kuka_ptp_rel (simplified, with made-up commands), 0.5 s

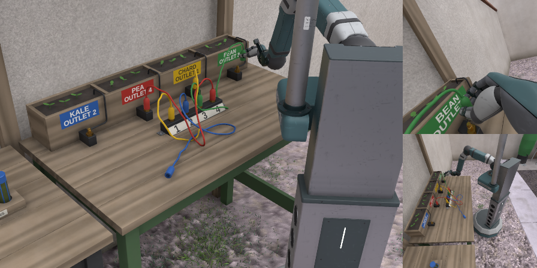R joints -20 66 92 -52 74, 715 284 970, 47 79 -39, 87 -50 3, 16, tips 15 31 124, 23 62 125, 4 61 125. Torso joints 767. Base. Camera -1223 365 1783, 85 4 -53, 6 -100 1

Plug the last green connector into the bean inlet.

PTP_REL {A1 -1.39, A2 3.03, A3 -3.44, A4 0.75, A5 0.86}
GRIP(0.7)
SET_thumb({thumb_x -0.9, thumb_y -2.0, thumb_z 2.0})
SET_index({index_x 0.0, index_y 1.1, index_z 1.0})
SET_middle({middle_x -0.7, middle_y 0.0, middle_z 1.0})
